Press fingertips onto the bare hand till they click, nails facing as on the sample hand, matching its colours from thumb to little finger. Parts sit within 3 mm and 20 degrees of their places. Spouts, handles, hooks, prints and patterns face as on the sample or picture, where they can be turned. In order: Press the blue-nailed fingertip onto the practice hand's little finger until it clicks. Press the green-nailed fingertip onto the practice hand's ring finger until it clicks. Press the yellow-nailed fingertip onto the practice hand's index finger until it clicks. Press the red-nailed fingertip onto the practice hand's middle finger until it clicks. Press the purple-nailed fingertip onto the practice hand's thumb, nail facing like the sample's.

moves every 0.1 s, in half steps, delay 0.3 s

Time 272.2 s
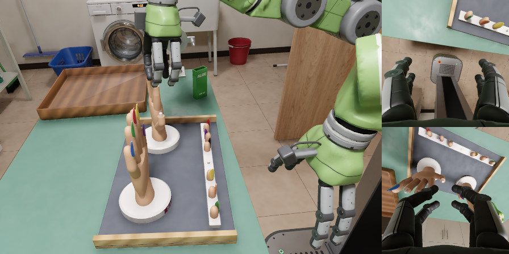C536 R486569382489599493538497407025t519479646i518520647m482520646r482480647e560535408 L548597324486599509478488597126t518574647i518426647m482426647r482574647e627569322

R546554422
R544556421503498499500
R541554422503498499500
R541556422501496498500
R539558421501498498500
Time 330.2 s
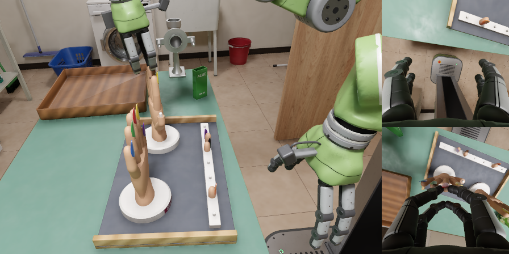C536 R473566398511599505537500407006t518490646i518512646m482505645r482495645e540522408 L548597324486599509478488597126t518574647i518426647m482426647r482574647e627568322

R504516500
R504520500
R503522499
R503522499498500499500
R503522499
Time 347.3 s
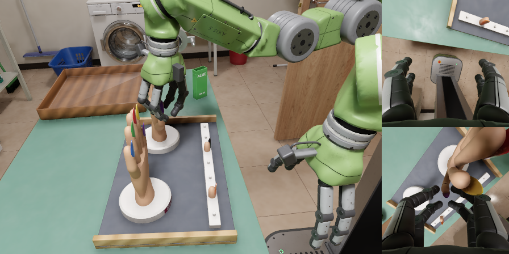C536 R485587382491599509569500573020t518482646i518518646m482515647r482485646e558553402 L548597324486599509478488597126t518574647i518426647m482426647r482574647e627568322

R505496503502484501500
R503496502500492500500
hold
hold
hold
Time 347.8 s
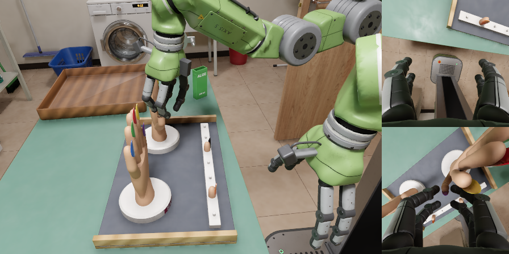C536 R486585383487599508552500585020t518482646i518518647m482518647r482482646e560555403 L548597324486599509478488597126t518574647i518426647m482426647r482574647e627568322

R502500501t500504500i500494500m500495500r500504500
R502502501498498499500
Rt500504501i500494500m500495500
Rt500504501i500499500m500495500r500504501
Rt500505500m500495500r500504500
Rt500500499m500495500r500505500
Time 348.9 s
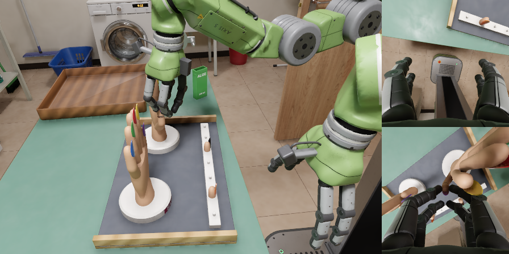C536 R486585383487599507551500586012t518487647i518515647m482508647r482491647e560555403 L548597324486599509478488597126t518574647i518426647m482426647r482574647e627568322

Rt500524487i500465479m500467476r500532477
Rm500468478
Ri500466480r500531479
Rt500522488
R502502501
R500508500
R500516500
R502522501
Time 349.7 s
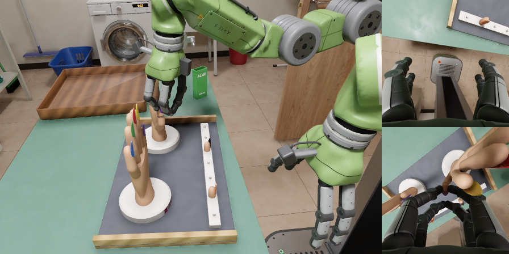C536 R486585383487599507551500586006t518489645i518512646m482504646r482495645e560555403 L548597324486599509478488597126t518574647i518426647m482426647r482574647e627568322

R502528501499500497500
R502534501
R502536501
R502538501
R502540501
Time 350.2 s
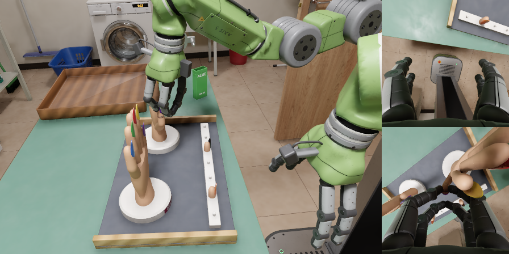C536 R486586383486599507551501586006t518489645i518512646m482504646r482495645e560556403 L549597324485599509478488597126t518574647i518426647m482426647r482574647e627568322

R503542502
hold
hold
hold
hold
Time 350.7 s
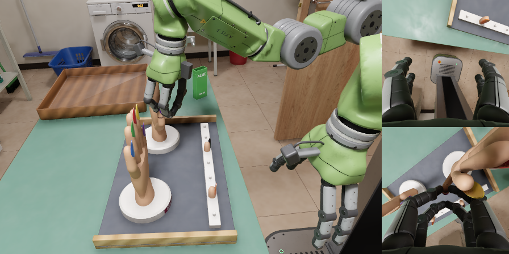C536 R486587383485599507551502586006t518490645i518512645m482504646r482495645e560557403 L549597324485598509478488597126t518574647i518426647m482426647r482574647e627568322

R500524504t500517492i500474487m500475485r500524485
R500514504t500506498i500490497m500491496r500509496
R501506503t500499500i500500501m500501500r500499500
R501500503t500499500i500501500
R501498503t500498500i500501500m500501500r500499500
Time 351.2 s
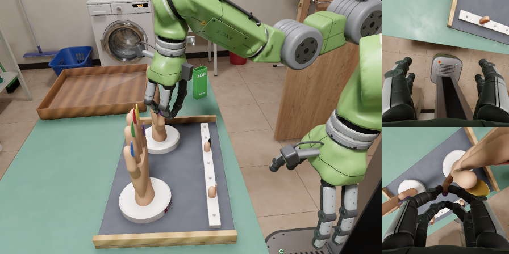C536 R486587382485599508551501586007t518489645i518512645m482504646r482495646e560558403 L549597324485599509478488597126t518574647i518426647m482426647r482574647e627568322

R502496501499502497500t500498500i500501500m500502500r500499500
R502496501500510500500t500494500i500505500m500507500r500493500
R501496498500518500500t500492501i500507500m500512500r500490500
R500500496500528500500t500495501i500505500r500490500
R498500495500534500500t500499501i500501500
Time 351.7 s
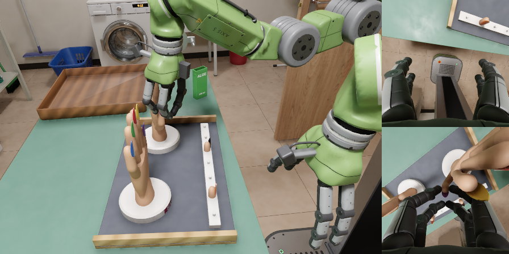C536 R486587383488599507552500585013t518486645i518515646m482508646r482492646e560556403 L548597324486599509478488597126t518574647i518426647m482426647r482574647e627568322

R497502496500538500500
R497500496501538503500
R497502496501538503500
R497500498502538501500i500500501
R497500498500538500500e491474495 Le498502499
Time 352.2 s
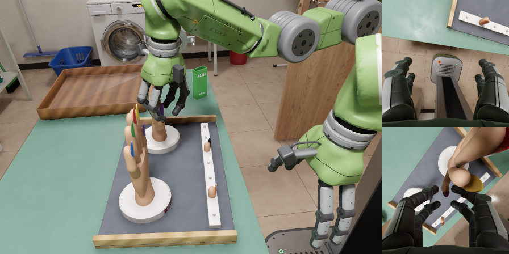C536 R485587382491599511574500568023t518481646i518519646m482519646r482481646e558553402 L548597324486599509478488597126t518574647i518426647m482426647r482574647e627568322

R497500498500536500500
R497502498500536500500
R497502498502538501500
R497502498502538501500
R496500500502538501500
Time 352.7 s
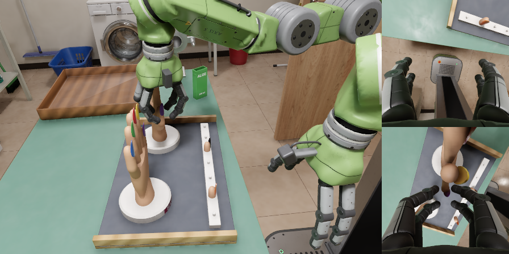C536 R484588381494599514592500539022t518481646i518519647m482519646r482481646e556547400 L548597324485599509478488597126t518574647i518426647m482426647r482574647e627568322

R497500501500536500500
R496500500499536502500
R496500500500538500500
R496500503502538501500
R496500503502538501500
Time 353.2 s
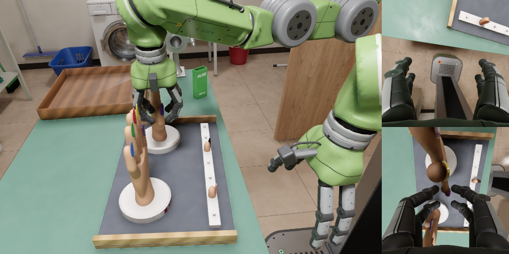C536 R483588380500599516600499506022t518481646i518519647m482519646r482481646e553543399 L548597324486599509478488597126t518574647i518426647m482426647r482574647e627568322

R496502503500536500500
R496500503500530500500
R498500503500522500500e487498499
R499500502500512500500
hold
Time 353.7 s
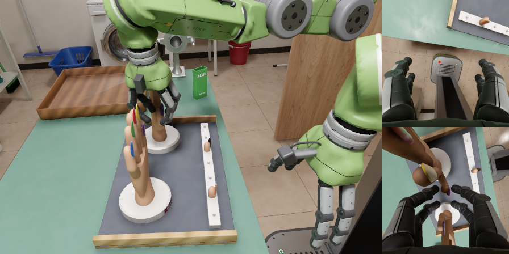C536 R481589381505599516596500473022t518481646i518519647m482519646r482481646e550538398 L548597324486599509478488597126t518574647i518426647m482426647r482574647e627568322

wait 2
Rt500504500i500495500m500495500r500504500
R503498502
Rt500504500i500494500
Rt500504500i500499499m500495500r500504500
Rt500504500i500500499m500495500r500504500
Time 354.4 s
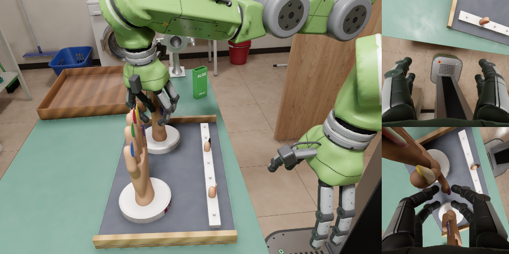C536 R480589381506598516594500466021t518482646i518519647m482518646r482482646e548537398 L548597324486599509478488597126t518574647i518426647m482426647r482574647e627568322

Rt500499500r500504500
Rm500495500r500504500
Rm500495500r500504500
Rm500495500r500504500
Rm500496500r500504500
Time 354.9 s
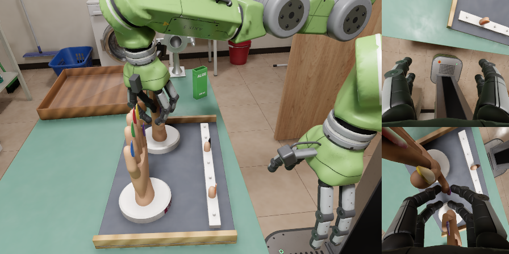C536 R480589381506598516594500466015t518486647i518517647m482511647r482488646e548537398 L548597324486599509478488597126t518574647i518426647m482426647r482574647e627568322

Rr500504500
Rt500504499i500494499m500494498r500505498
Rt500514494i500481492m500481489r500518490
R502500501t500522489i500469484m500470480r500529481
R502502501t500523488i500466481m500467477r500532479
R502504501
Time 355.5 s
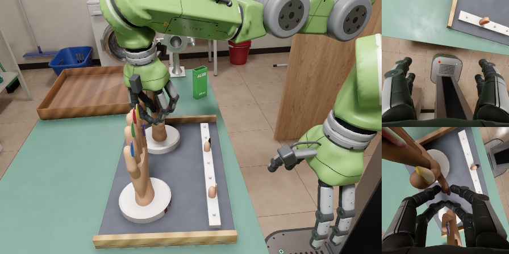C536 R481589381506598516594500466015t518485646i518516646m482505647r482493647e548537398 L548597324486599509478488597126t518574647i518426647m482426647r482574647e627568322

R504506500502492501500
R504506500502484501500
R507506499500476500500
R509506500498470499500
R509506500498464499500
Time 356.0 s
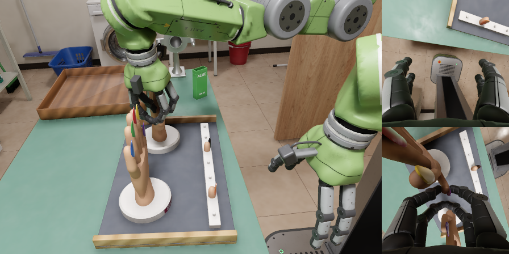C536 R481589381505598517595500469011t518487645i518514646m482504646r482494645e548538398 L549597324485599509478488597126t518574647i518426647m482426647r482574647e627568322

R509506500498462499500
R509506500500464500500
R508506502500470500500
R506506501498480499500
hold
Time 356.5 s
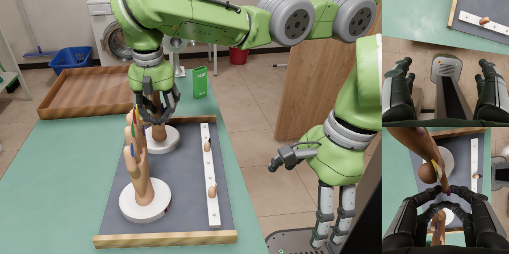C536 R482589380500598517600500497011t519487645i518514646m482504646r482494645e551542398 L549597324486599509478488597126t518574647i518426647m482426647r482574647e627568322

hold
R503506502500490500500
R506506501500480500500
R508506502500470500500
R510506503498466499500
